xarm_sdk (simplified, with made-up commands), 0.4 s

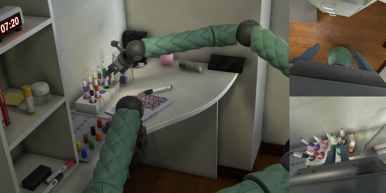R 1043 -351 873, 76 5 -64, 7 -100 0, 15. L 613 187 866, 0 0 -100, 0 -100 0, 110. Base. Camera 9 1191 1768, 42 -77 -49, -89 -45 -7
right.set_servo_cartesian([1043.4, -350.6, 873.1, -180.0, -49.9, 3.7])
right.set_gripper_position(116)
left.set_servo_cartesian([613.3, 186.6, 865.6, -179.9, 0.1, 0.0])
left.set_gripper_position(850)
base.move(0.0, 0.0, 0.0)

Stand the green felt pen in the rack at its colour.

right.set_servo_cartesian([1043.7, -351.2, 863.5, -179.7, -49.4, 3.6])
right.set_gripper_position(0)
left.set_servo_cartesian([613.2, 186.6, 865.7, -179.9, 0.1, 0.0])
